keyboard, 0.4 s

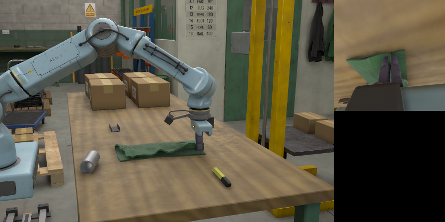R 99 350 1086, 1 100 0, 15 0 -99, 4. Base. Camera 369, 0 21 98, 100 0 0

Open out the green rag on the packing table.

> a1 r21 w6 x3
